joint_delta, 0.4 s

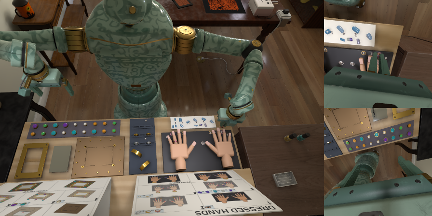R joints 141 70 -93 129 -110 134 -167, 368 -294 1045, 0 0 -100, 0 -100 0, 110. L joints 110 84 -100 111 122 -104 53, 440 442 854, -1 0 -100, 12 99 0, 7. Torso joints 205. Base. Camera 784 75 1682, -47 7 -88, 5 100 5

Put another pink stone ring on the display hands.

L497496503479498500485498 B500500500
